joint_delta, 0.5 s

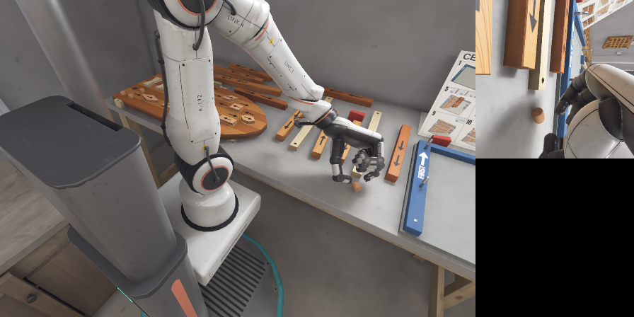R joints 24 -5 141 -96 61 49, 315 -343 901, -54 -49 -68, 67 -74 0, 20, tips 24 37 154, 24 96 157, 9 62 105, -14 57 94, -31 55 84. Torso joints 421. Base. Camera -234 -299 1409, 60 41 -69, 55 -83 -1

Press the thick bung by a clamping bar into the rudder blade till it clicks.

R498512494497500508499t500500500i500500500m500500499r500500500l501500500 B500500500
